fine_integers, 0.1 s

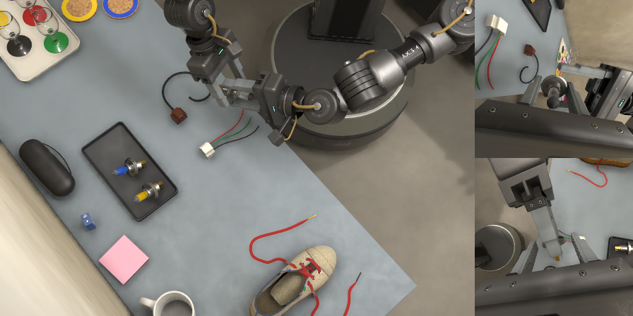R 530 -330 159, 31 41 -86, 90 -40 14, 64. L 535 -327 148, -24 -90 -37, -28 -30 91, 45. Camera 1115 -280 1327, -35 -2 -94, -9 100 1
53047,-33046,15862,-23834,-16112,-7547,6361,53454,-32716,14813,19025,-4402,-507,4511

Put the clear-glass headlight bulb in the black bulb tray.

53410,-32625,15042,-23872,-15882,-7640,6361,53422,-32735,14828,19020,-4407,-509,3100
